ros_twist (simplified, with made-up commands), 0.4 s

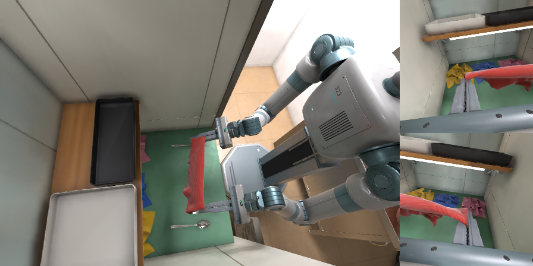R 591 -48 1045, 90 0 -43, 0 -100 0, 2. L 590 239 1057, 90 0 -44, 0 -100 0, 2. Base. Camera 696 257 1850, -16 -38 -91, -98 13 12

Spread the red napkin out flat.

right_twist: {linear: {x: -0.001, y: -0.026, z: 0.001}, angular: {x: 0.00, y: 0.00, z: 0.00}}
right_gripper: {position: 0.000}
left_twist: {linear: {x: 0.000, y: 0.022, z: -0.001}, angular: {x: 0.00, y: 0.00, z: 0.00}}
left_gripper: {position: 0.001}
cmd_vel: {linear: {x: 0.000, y: 0.000}, angular: {z: 0.000}}
